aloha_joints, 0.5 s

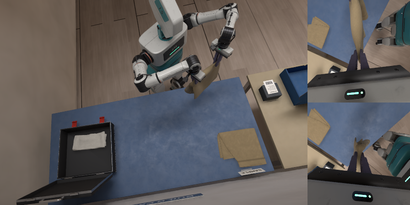R joints 128 29 -94 89 -54 96 -27, 425 -89 408, 3 14 -99, -100 -2 -3, 12. L joints 120 30 -84 88 119 -103 -25, 434 101 408, 3 -14 -99, -100 -1 -3, 10. Torso joints 383. Base. Camera 761 -592 1556, -34 17 -92, 68 73 -12
[2.100, 0.526, -1.468, 1.535, 2.075, -1.792, -0.433, 0.08, 2.234, 0.507, -1.643, 1.557, -0.950, 1.681, -0.478, 0.10, 0.383, 0.000, 0.000, 0.000]

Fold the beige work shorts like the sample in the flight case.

[2.101, 0.523, -1.469, 1.533, 2.075, -1.795, -0.431, 0.04, 2.234, 0.511, -1.641, 1.560, -0.950, 1.679, -0.479, 0.05, 0.383, -0.008, -0.001, 0.321]
